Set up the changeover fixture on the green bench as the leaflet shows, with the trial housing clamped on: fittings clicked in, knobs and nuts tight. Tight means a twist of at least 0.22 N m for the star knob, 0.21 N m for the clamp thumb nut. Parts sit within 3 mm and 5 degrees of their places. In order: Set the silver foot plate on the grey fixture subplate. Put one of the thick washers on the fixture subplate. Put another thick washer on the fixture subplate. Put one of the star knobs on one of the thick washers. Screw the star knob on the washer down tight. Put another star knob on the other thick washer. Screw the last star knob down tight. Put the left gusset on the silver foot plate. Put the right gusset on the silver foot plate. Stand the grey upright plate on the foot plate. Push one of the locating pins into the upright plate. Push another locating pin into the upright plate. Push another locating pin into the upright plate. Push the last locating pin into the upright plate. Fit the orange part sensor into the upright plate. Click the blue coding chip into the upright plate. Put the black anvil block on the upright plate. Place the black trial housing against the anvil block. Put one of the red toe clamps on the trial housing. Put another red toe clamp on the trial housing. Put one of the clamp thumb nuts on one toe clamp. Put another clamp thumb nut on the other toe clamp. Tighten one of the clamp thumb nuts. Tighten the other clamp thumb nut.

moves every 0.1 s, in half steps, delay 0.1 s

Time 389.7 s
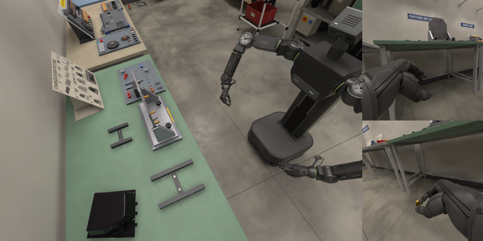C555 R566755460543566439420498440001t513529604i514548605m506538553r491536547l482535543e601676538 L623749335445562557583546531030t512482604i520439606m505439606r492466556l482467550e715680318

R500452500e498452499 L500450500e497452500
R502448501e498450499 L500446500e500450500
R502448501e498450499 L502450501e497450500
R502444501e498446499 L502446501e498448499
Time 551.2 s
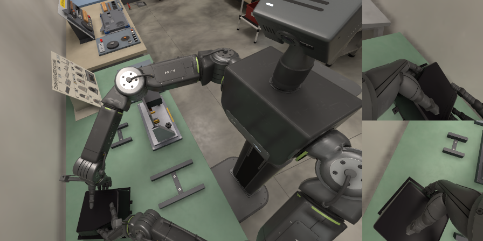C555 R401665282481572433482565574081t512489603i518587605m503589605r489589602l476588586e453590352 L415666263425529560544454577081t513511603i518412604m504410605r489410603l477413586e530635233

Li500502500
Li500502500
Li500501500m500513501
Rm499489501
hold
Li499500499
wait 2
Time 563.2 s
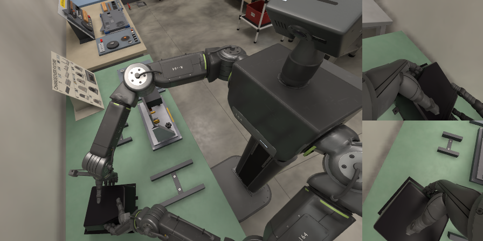C555 R407665286480572433482565574081t512489603i518587604m503590605r489590602l476588586e459590356 L421667267426529560545454577081t513511603i518411604m503410605r489410603l477413586e535635236

Lm500519502 B490501498
Ri499488503 B490501498
B491500498
B491500498
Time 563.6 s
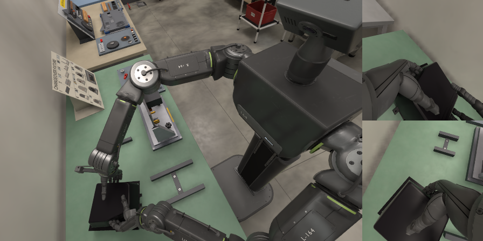C555 R412665289480572433483564574081t512489603i517588604m503590605r489590602l476588586e463590358 L425666270426529561545454577081t513511603i517411604m503411605r489410603l477413586e538635238

B492501499
B493501499
Rm500490501 B495500499
Li501504501 B496500499
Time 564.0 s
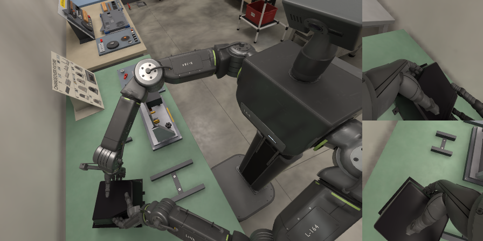C555 R414664291479572433483564574081t512489603i517588605m503590605r489590602l476588586e466590360 L427666272426529561545454577081t513511603i517411604m503411605r489410603l477413586e541635239

Li501505501 B497500500
Li500506501m501518501
Rm499490502 Li500507502
Li500508502 B498500499
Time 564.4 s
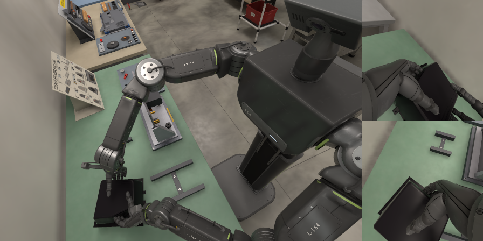C555 R415665291479572433483564575081t512489603i518588605m504590605r489590602l476588586e468590361 L428666272426529561545454577081t513511603i518412604m503411605r489410603l477413586e542635240

Li500509502 B497500499
Li499510502 B496501499
L503494517i499511503m500516502 B494501499
B493501499
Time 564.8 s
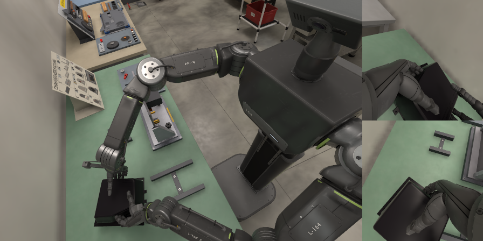C555 R416665292479572433483564575081t512489603i518588604m504591605r489591602l476588586e469590361 L429666273427529561546454576081t513511603i518414605m504412605r489410603l477413586e543635240

Lm500515501 B492500499
Rr501499500 Lm500514501 B491500498
Rm498488501 Lm500513501 B490501498
B490501498
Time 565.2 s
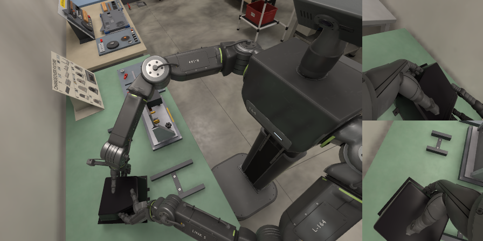C555 R419665295479572434484564575081t512489603i518588604m504591605r489590602l476588586e472590363 L432666275427529561546454576081t513511603i518415605m503413606r489410603l477413586e546635242

Lm500512501 B490501498
B490501498
Lm500511501 B490501498
B490500498
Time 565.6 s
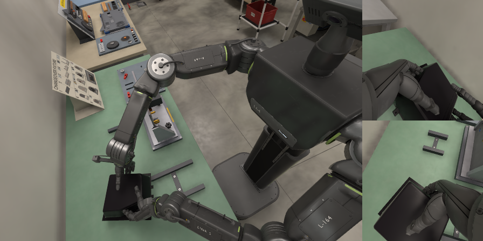C555 R423665297479572434484564575081t512489603i517588604m503590605r490590602l476588586e476590366 L436666277427529562546454576081t513511603i518415605m503413606r489410603l477413586e549635243

Lm501510501 B490500498
Rr500499501 B491501499
Rm499488502 Lm501509501 B492501499
Ri500487503 Lm500509501 B493500499
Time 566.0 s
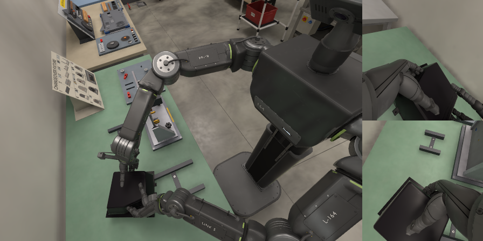C555 R427665300478572434484564575081t512489603i517588604m503590605r490590602l476588586e480590368 L440666280427529562547454576081t513511603i518415605m504412606r489410603l477413586e553635245

Li499510502 B494500499
Lm500508501 B495501499
Rm499487501 B497501499
B498500499
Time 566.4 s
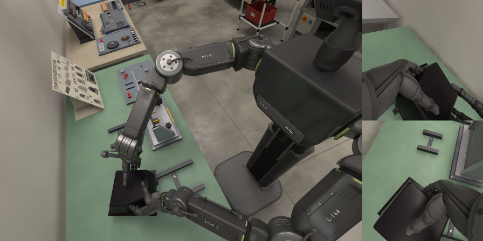C555 R429665301478572434485564575081t512489603i518588605m503590605r490590603l476588586e483590369 L442666281428529563547454576081t513511603i518414605m503412606r489410603l477413586e555635246

Li499511502m500508501
B499500500
Rr499500500 B498500500
B496500500
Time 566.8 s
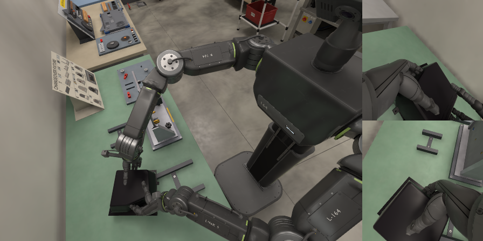C555 R429665301478572434485564575081t512489603i518587605m503589605r490590603l476588586e483590369 L442666282428529563547454575081t513511603i517413605m503411605r489410603l477413586e555635247

Ri499488502r499500499 B494500499
B493501499
B492501498
Rr501500500 Lm500508501 B492501498
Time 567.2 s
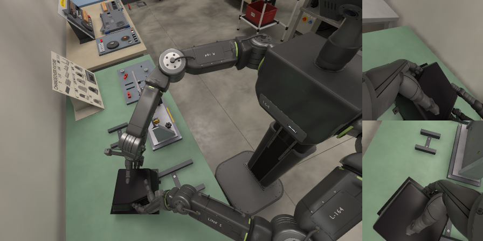C555 R432665303478572434485565575081t512489603i518587604m503589605r489590602l476588586e485590371 L444666283428529563547454575081t513511603i517413605m503411605r489410603l477413586e557635248

B491500498
Rm499489502 B490500499
B490501498
B490501498
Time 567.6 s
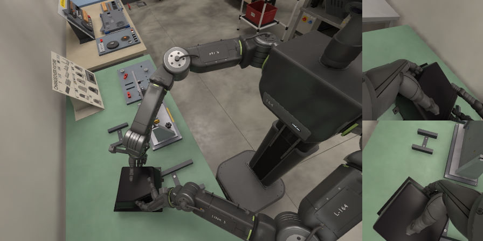C555 R435665305478572434485564575081t512489603i518587604m503589605r490590602l476588586e489590373 L448666285428529563548454575081t513511603i517413605m503411605r489410603l477413586e560635249

Ri499488503 B489501498
Lm501508501 B489501498
B490501498
B491500499
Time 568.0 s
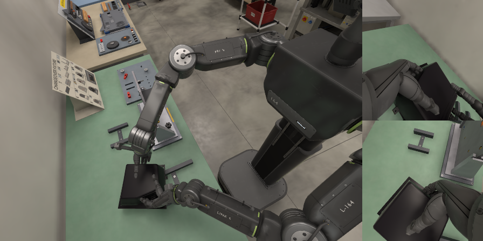C555 R439665307477572434486565575081t512489603i518588605m503590605r490590602l476588586e494590375 L452666288429529564548454575081t513511603i517413605m503411605r489410603l477413586e564635251

B492500499
B493501498
Rm499488501 B494501498
Ri498488502 B495500499
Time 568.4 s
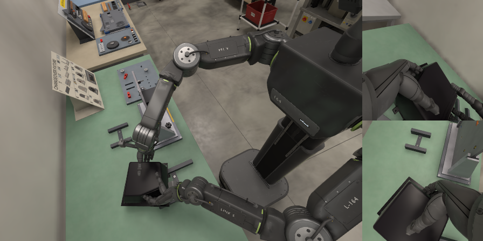C555 R442665310477572434486565575081t512489603i518588605m503590605r490590602l476588586e497590377 L454666290429529564549454575081t513511603i517413605m504410605r489410603l477413586e567635253

B496500500
Lm500508501 B497500500
B498500500
Ri499488503m500489501 B491501498
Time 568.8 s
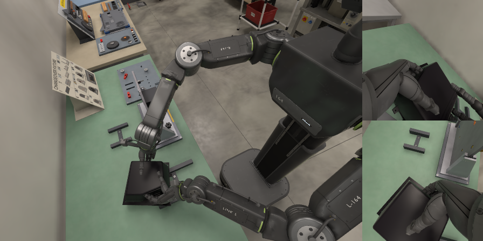C555 R444665310477572434486564575081t512489603i517587604m503589605r490590602l476588586e499590377 L456666291429529564549454575081t513511603i517413604m503410605r489410603l477413586e568635253

B476502495
B461503493
Ri500488502 B451504491
Li500512503 B447504490
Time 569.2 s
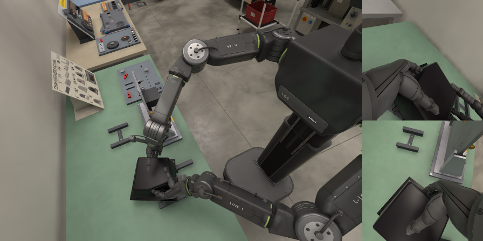C555 R453666316476572435488564575081t512489603i517588605m503589605r490590602l476588586e508590383 L465667297430529565550454574081t513511603i517413604m503410605r489410603l477413586e576636257

B449504491
Rm499490501 Lm500508502 B459503493
B474502495
hold
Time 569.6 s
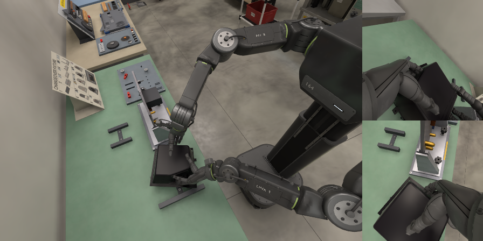C555 R473664328474571435489565575081t512489603i518587604m504589605r490590602l476588586e528590392 L485665308432529567552455572081t513511603i518412604m503410605r489410603l477413586e593635265

Ri499488503
hold
hold
hold
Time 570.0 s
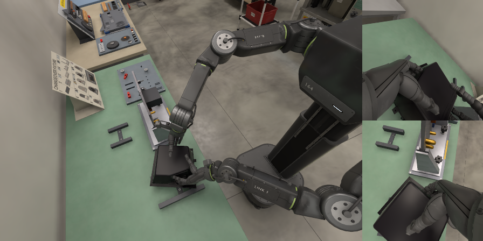C555 R471666328474572435490564576081t512489603i518588604m504590605r490590602l476588586e531591392 L483667308432529567552454572081t513511603i518412604m503410605r489410603l477413586e595635267

Rm499490502 Lm500509501
hold
Lm500509501
hold
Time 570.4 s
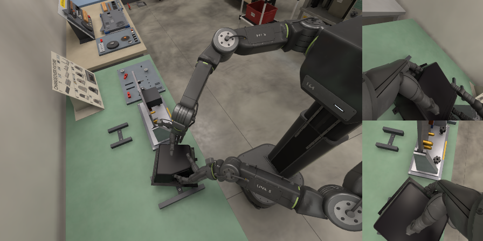C555 R473664328474572435489565576081t512489603i518588605m504590605r490590602l476588586e531590393 L485666308432529567552454572081t513511603i518412605m503410605r489410603l477413586e595635266

hold
hold
Rm499489501
hold
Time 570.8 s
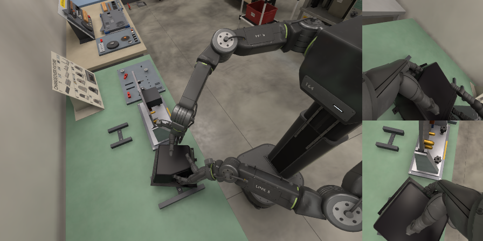C555 R473665328474572435489565576081t512489603i518588604m504590605r490590602l476588586e531590393 L484666308432529567552454572081t513511603i518412605m503410605r489410603l477413586e595635266

hold
hold
hold
hold
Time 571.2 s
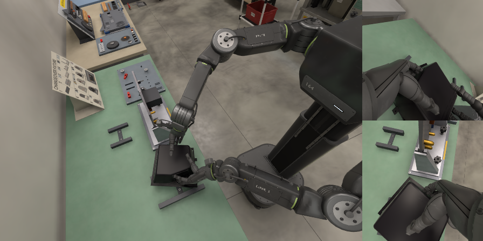C555 R473665328474572435489565576081t512489603i518588605m504590605r490590602l476588586e531590393 L484666308432529567552454572081t513511603i518412605m503410605r489410603l477413586e595635266

hold
Ri498488502
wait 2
Ri499488503 Li499512502
hold
Rm499489502
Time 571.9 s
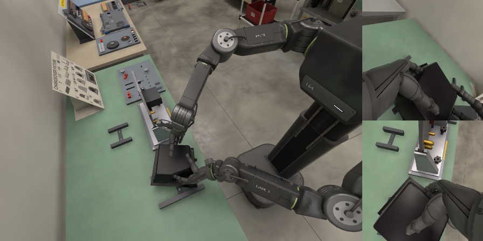C555 R473665328474572435489565576081t512489603i517588604m503590605r490590602l476588586e531590393 L484666308432529567552454572081t513511603i518413605m503410605r489410603l477413586e595635266

hold
Li499512503
hold
hold
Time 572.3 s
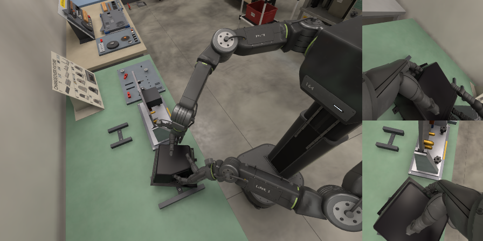C555 R473665328474572435489565576081t512489603i517588605m503590605r490590602l476588586e531590393 L484666308432529567552454572081t513511603i517413604m503410605r489410603l477413586e595635266

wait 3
Ri500488502m500488501
hold
Li500512502
hold
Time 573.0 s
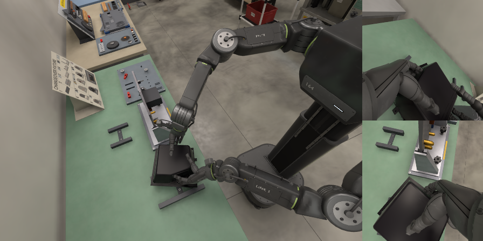C555 R473665328474572435489564576081t512489603i518587604m504589605r490590602l476588586e531590393 L484666308432529567552454572081t513511603i517412605m503410605r489410603l477413586e595635266

Ri499488503
Li500512503
Rm499489501
hold
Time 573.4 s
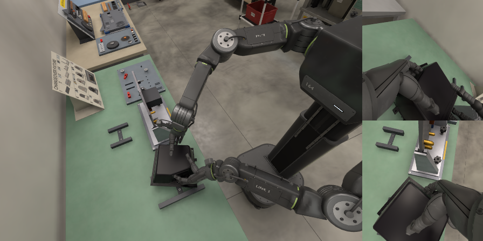C555 R473665328474572435489565576081t512489603i518587605m504589605r490590602l476588586e531590393 L484666308432529567552454572081t513511603i518412604m503410605r489410603l477413586e595635266

hold
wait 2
Lm500508502
hold
hold
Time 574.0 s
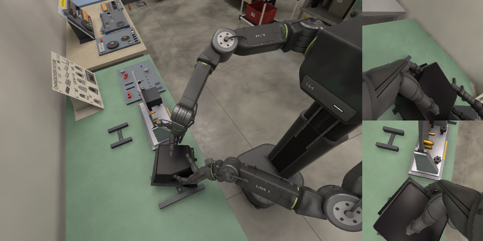C555 R473665328474572435489565576081t512489603i518587605m504589605r490590602l476588586e531590393 L484666308432529567552454572081t513511603i518412605m503410605r489410603l477413586e595635266

hold
Rm498490501
Ri498488502 Lm500509501
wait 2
Rm499490502
hold
Ri500488503m500490502
hold
